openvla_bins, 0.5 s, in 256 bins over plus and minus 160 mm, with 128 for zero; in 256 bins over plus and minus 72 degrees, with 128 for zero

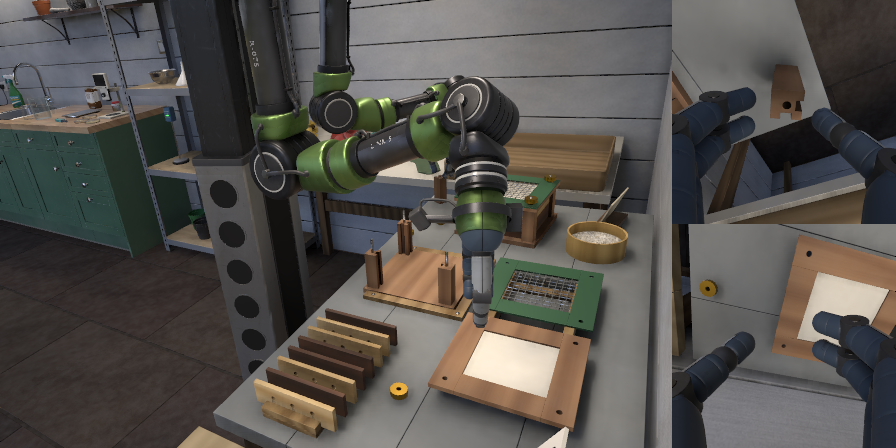R 184 99 628, 10 91 40, 21 -41 88, 42, tips 0 -31 146, 12 29 147, -12 29 147. L 307 -157 1427, 10 91 41, -50 -31 81, 41, tips 0 30 145, 12 -29 147, -12 -29 146. Base. Camera 565, -10 -91 -40

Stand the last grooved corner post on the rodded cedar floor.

128 128 128 128 128 128 84 128 128 128 128 128 128 128 128 128 129 140 134 128 128 128 85 128 128 128 128 128 128 128 128 128 128 128 128
